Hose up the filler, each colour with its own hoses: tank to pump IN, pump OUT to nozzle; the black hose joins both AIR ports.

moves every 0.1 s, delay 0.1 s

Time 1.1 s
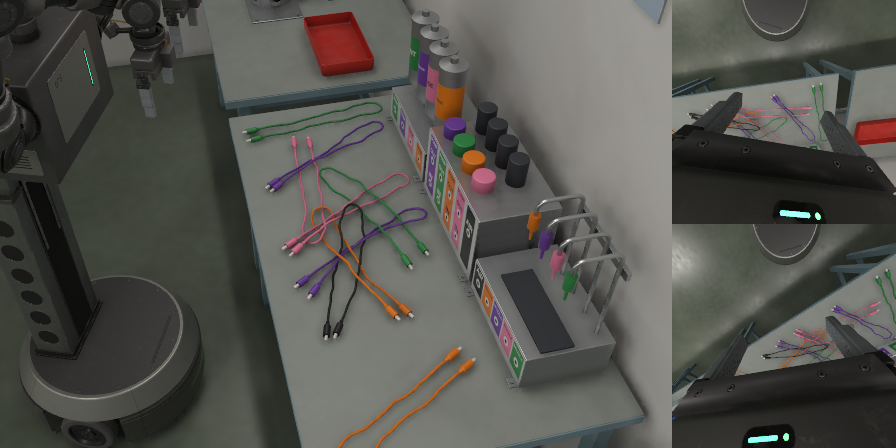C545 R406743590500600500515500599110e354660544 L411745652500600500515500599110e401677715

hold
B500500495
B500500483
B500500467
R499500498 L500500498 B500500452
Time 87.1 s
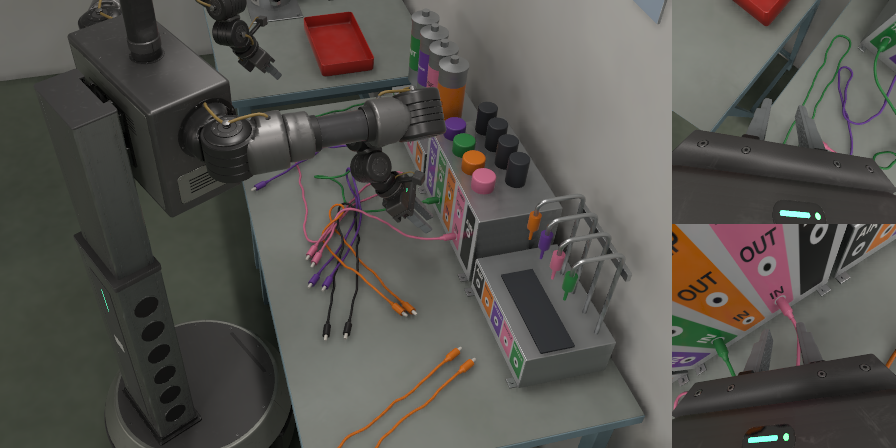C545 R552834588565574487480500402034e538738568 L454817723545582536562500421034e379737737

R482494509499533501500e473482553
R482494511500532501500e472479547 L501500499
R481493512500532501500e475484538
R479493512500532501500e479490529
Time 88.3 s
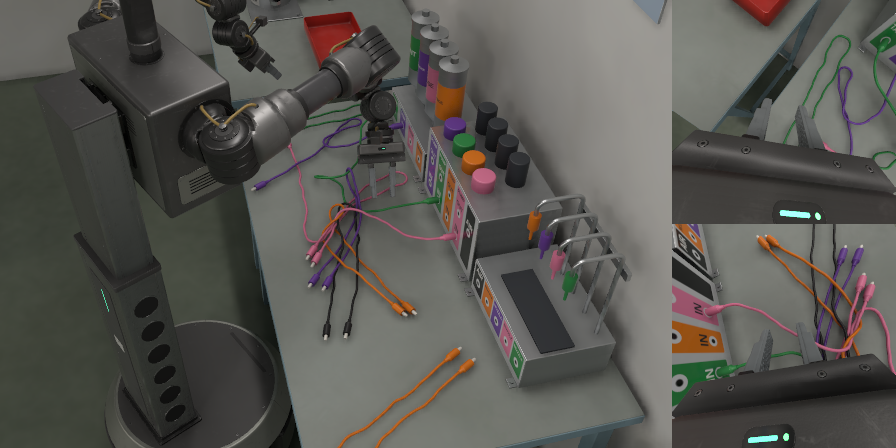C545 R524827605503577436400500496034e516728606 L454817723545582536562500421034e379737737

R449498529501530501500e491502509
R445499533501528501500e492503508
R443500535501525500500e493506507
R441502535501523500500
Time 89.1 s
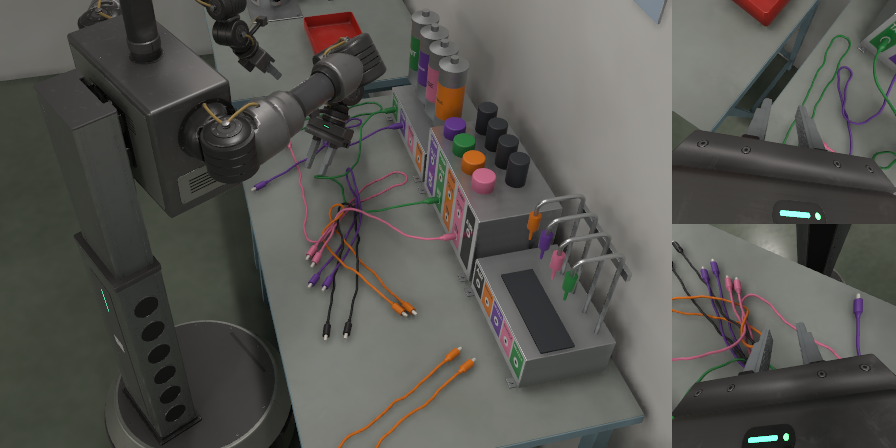C545 R477829633461578452423500563034e508739613 L454817723545582536562500421034e379737737

R444520534501517500500
R449522531501514500500
R457521526501512500500
R469518519501508500500
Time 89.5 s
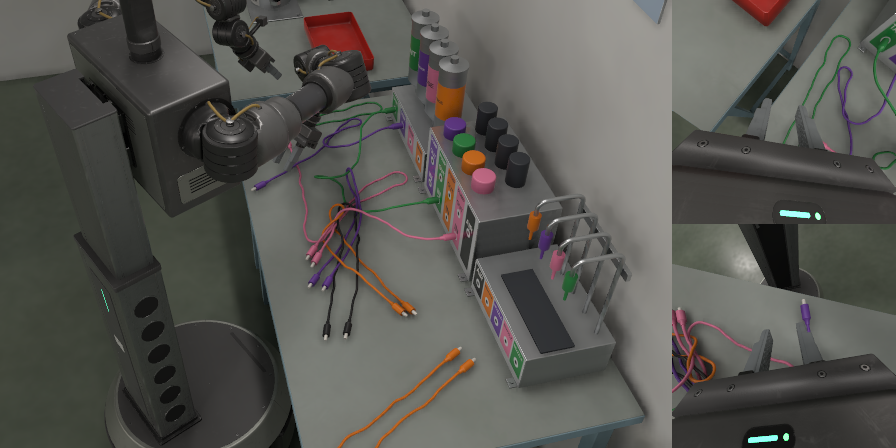C545 R457837645452578461437500578034e500751618 L454817723545582536562500421034e379737737

R482515511500505500500
R492510505
hold
R500502500
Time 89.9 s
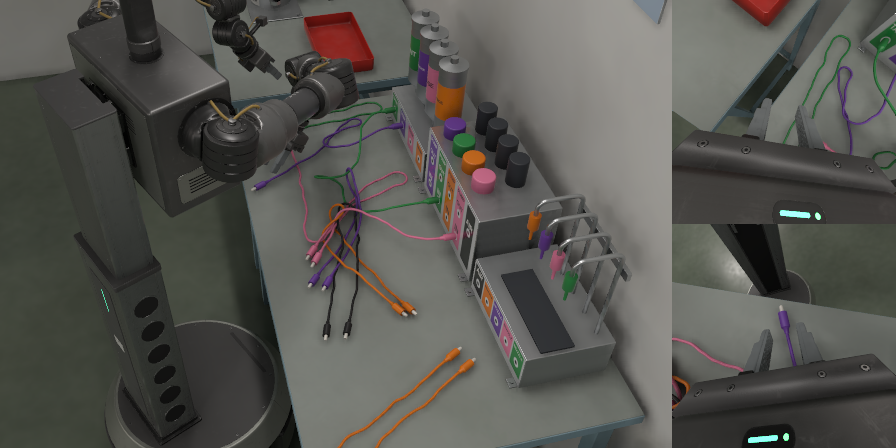C545 R452841648450578463441500580034e496755620 L454817723545582536562500421034e379737737

hold
hold
R498504498501499500497
R495509496
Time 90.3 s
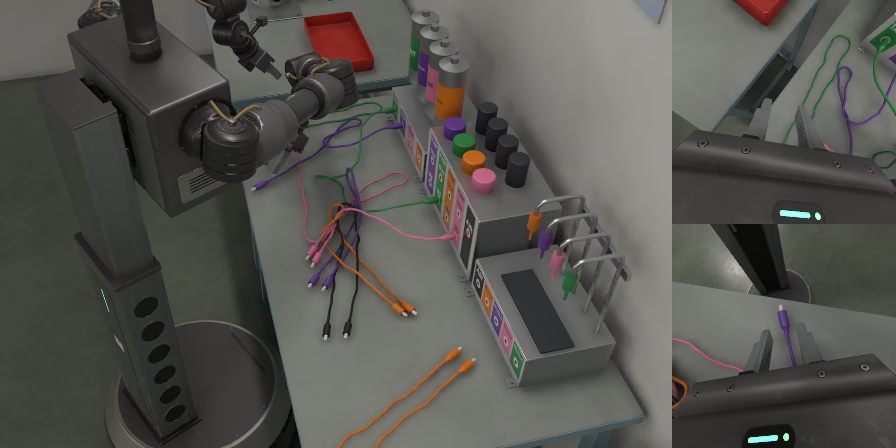C545 R452842648450578463440500580034e496756619 L454817723545582536562500421034e379737737

R492516493501498499500
R490520491500497499500
R489520490
R490517492
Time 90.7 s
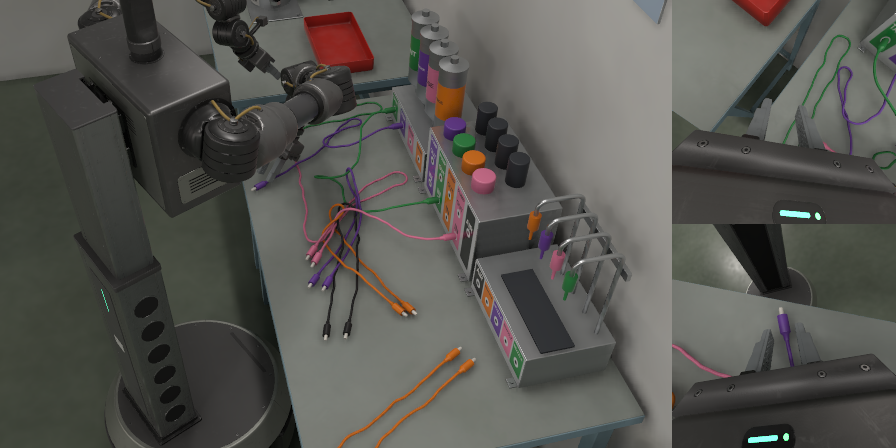C545 R449848645452579462438500578031e495759619 L454817723545582536562500421034e379737737

R493512495
R496507497
R498503498
hold
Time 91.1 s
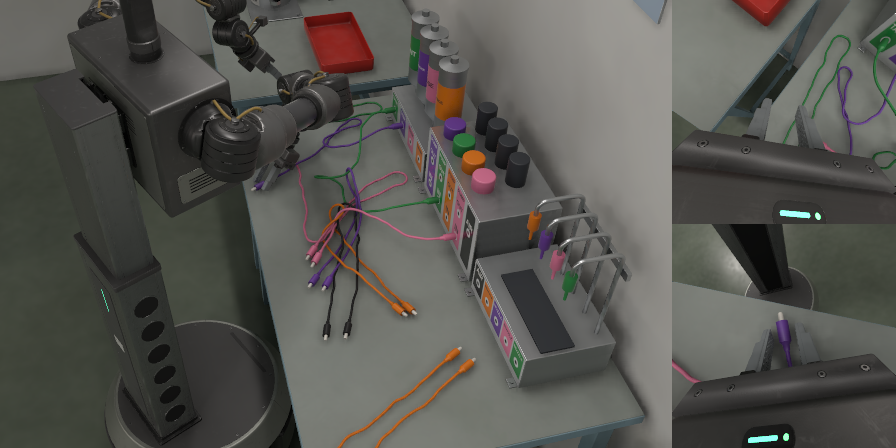C545 R446853643452579462438500578031e494764619 L454817723545582536562500421034e379737737

hold
R500500500500499500469
hold
hold
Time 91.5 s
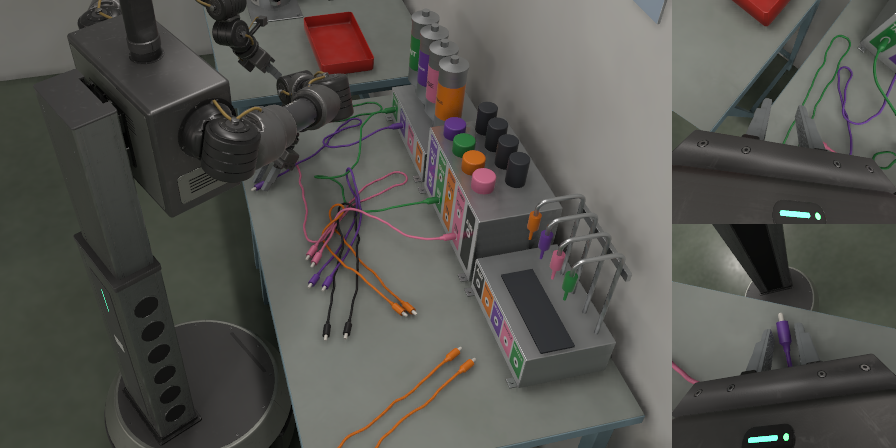C545 R446853643452579461437500578016e493764619 L454817723545582536562500421034e379737737

hold
hold
hold
R500491500
R502481500
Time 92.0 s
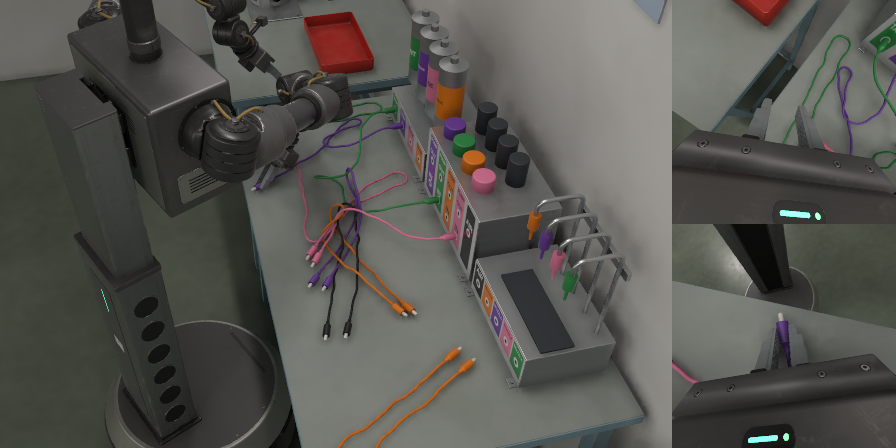C545 R446852643452579461437500578015e494763619 L454817723545582536562500421034e379737737

R513469499501496499500
R527463498502492497500
R545465498504486496500e513456501
R559472498505481495500
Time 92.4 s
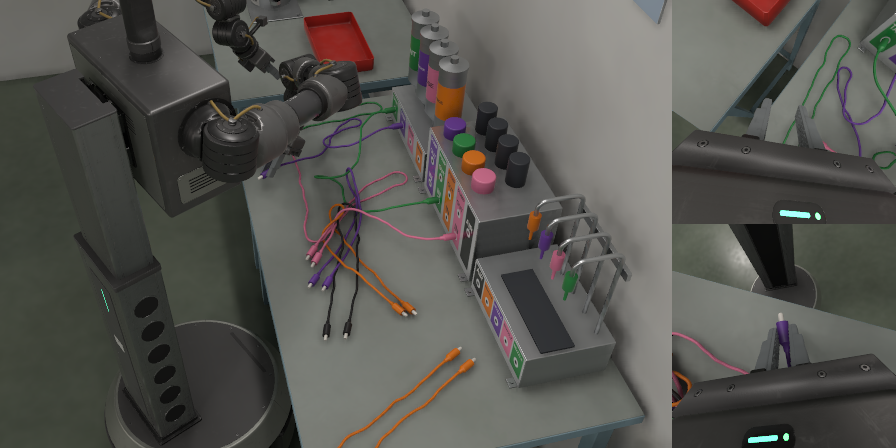C545 R456839643459582460429500571015e500751618 L454817723545582536562500421034e379737737

R567477498506479495500
R568478498506478495500
R568478497507477495500
R567476496507475496500
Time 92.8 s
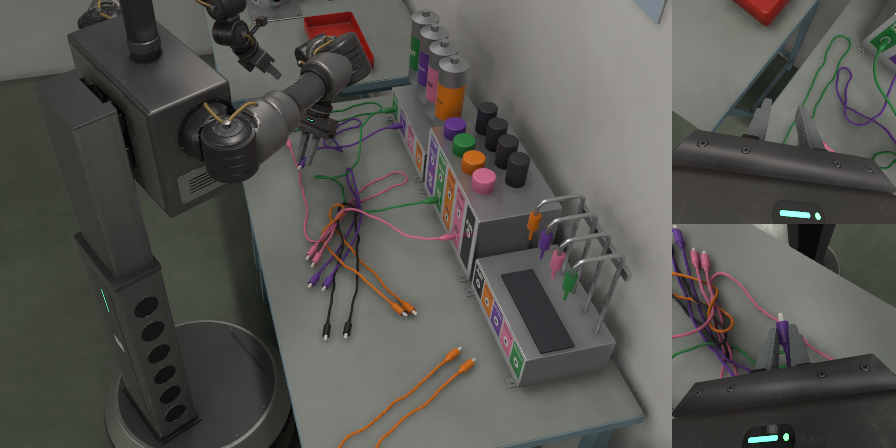C545 R479831642475587457413499550015e502739618 L454817723545582536562500421034e379737737

R562475496507472497500e504462494
R554476496506469498500e502464494
R540477495504468498500e499467495
R526479495503468499500e497468495
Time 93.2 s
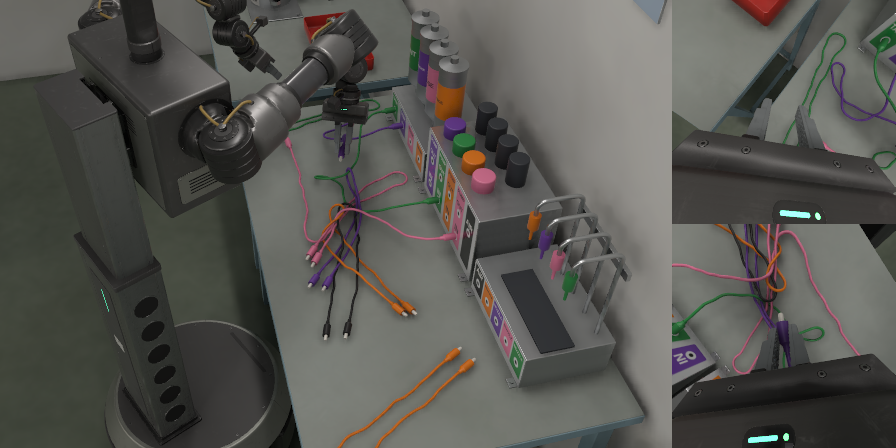C545 R505820640497592460400500507015e504721615 L454817723545582536562500421034e379737737

R515482493501467499500e494471497
R509486492499467499500e497482497
R509492490496468499500
R512497489494469498500
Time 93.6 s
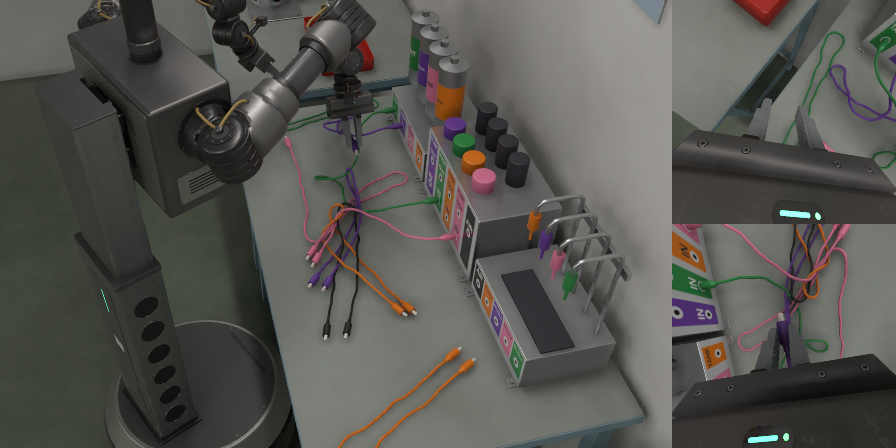C545 R510814637516591462407501463015e502713614 L454817723545582536562500421034e379737737

R516504486493469496500e495497503
R518508485493469494500e500503501
R521513484493469493500
R524514485493469492500
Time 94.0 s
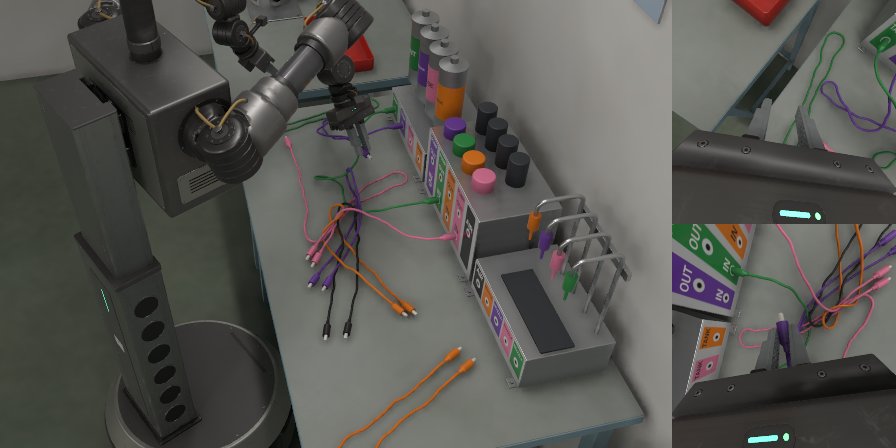C545 R516816632535586464428501431015e501713615 L454817723545582536562500421034e379737737

R525515488495469492500e508513498
R524515491496468493500e515514493
R524514495498468495500e522514487
R525513498499468497500e522508484
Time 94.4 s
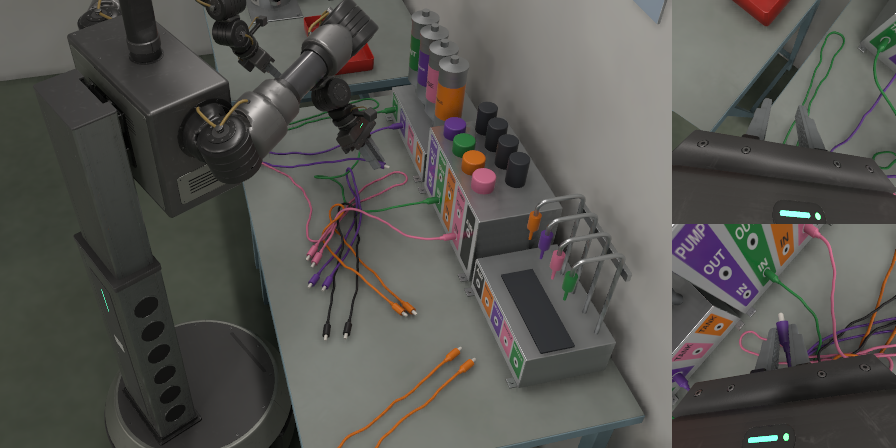C545 R526822628557580479465500406015e504717614 L454817723545582536562500421034e379737737

R525513501500468498500e530511476
R526515504500468499500e540518465
R530521506501473500500e547528454
R533527507501479500500e545539450
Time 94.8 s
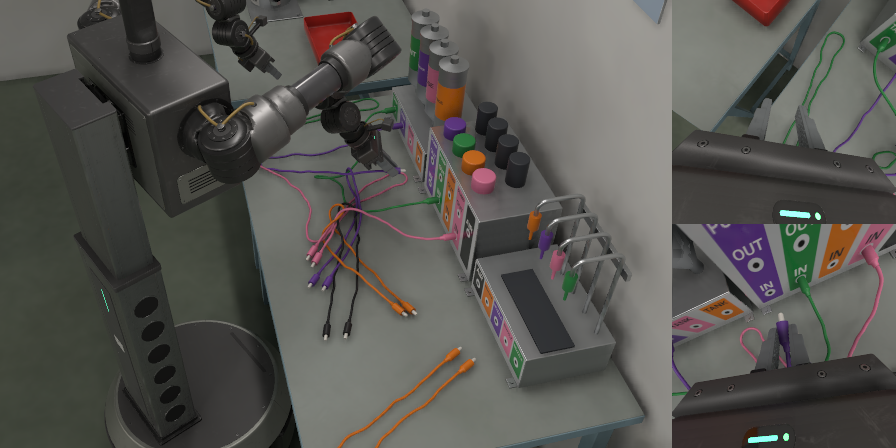C545 R536828628562578504508499400015e516722605 L454817723545582536562500421034e379737737

R531530506501488500500e534542457
R524528505e522541468
R515521504e513532479
R507514502e506521488
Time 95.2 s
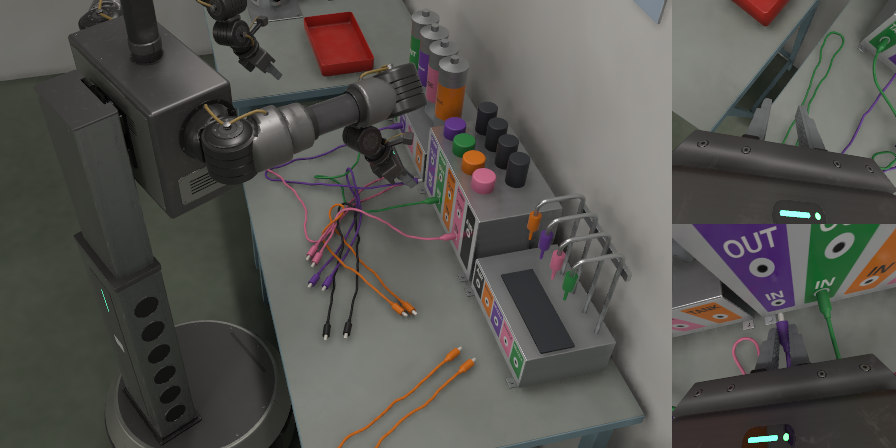C545 R547841631561578514522500403015e530741587 L454817723545582536562500421034e379737737

R503507501
hold
hold
R500499500500500500500
R500499500
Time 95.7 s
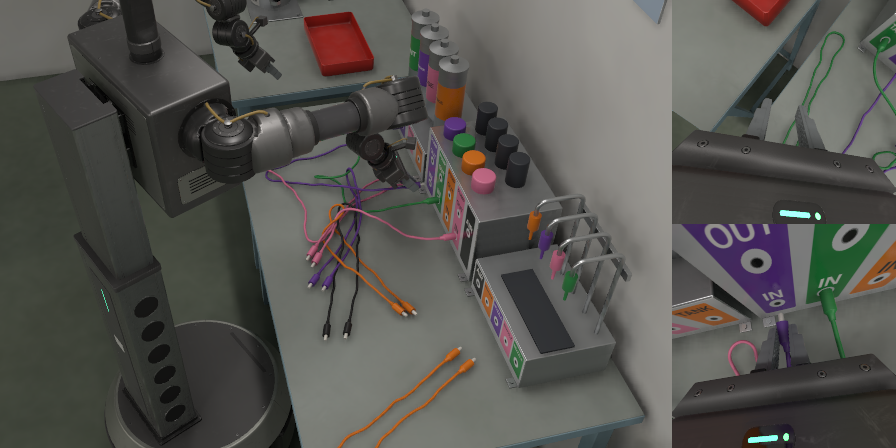C545 R548842631561578514522500403015e531743585 L454817723545582536562500421034e379737737

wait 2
R503500502
R506501503e502506495
R508501503e504507492
R508501502e504508491
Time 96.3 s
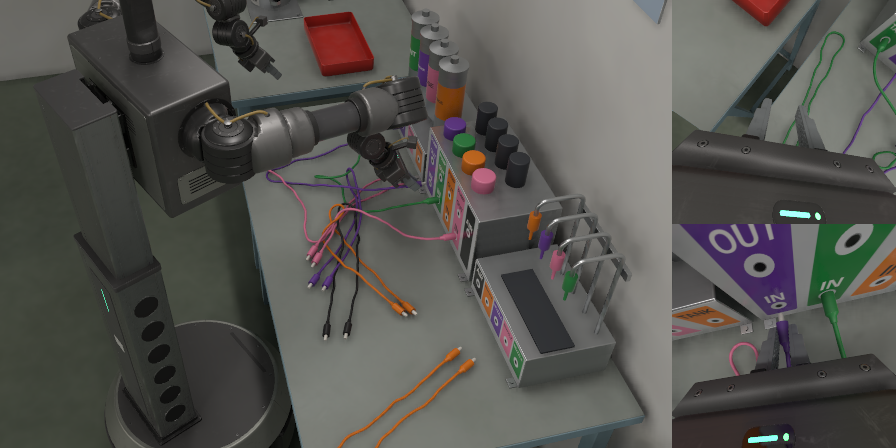C545 R549842632561578514522500403015e531744585 L454817723545582536562500421034e379737737

R508500502
R509500501
R510499501
R511499501
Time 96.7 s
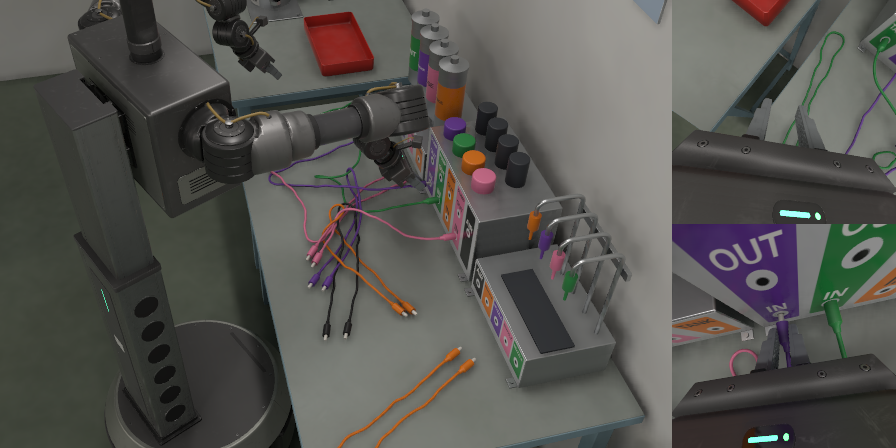C545 R552843632561578514522500403015e532746582 L454817723545582536562500421034e379737737

R511499501
hold
hold
hold
